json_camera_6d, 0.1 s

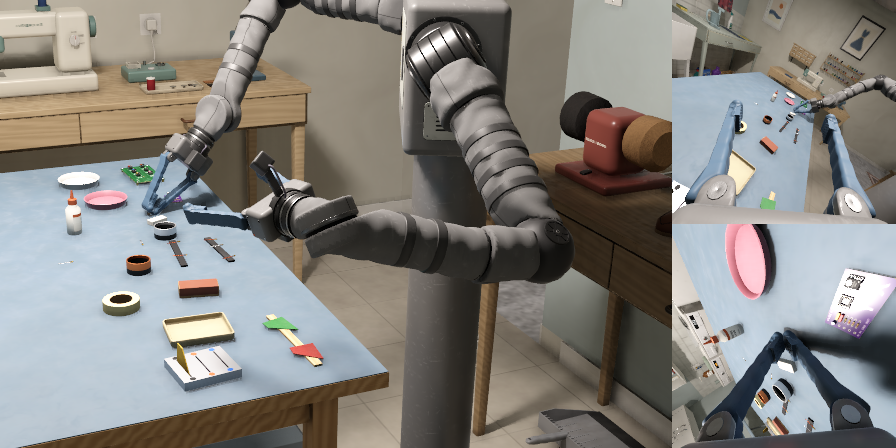R -396 -36 2180, -56 81 -14, 56 50 66, 0. L -167 -50 1561, -65 -22 73, 71 -51 48, 124. Camera 765, 2 -93 -36
{"right": {"position": [-0.396, -0.036, 2.180], "rotation": [-0.604, -0.292, 0.742, 0.563, 0.502, 0.656], "gripper": 0.000}, "left": {"position": [-0.167, -0.050, 1.561], "rotation": [-0.270, -0.832, -0.485, 0.714, -0.511, 0.479], "gripper": 0.124}}

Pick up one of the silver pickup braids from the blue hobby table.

{"right": {"position": [-0.384, -0.032, 2.187], "rotation": [-0.590, -0.295, 0.752, 0.578, 0.496, 0.648], "gripper": 0.000}, "left": {"position": [-0.167, -0.050, 1.561], "rotation": [-0.270, -0.832, -0.485, 0.714, -0.511, 0.479], "gripper": 0.124}}
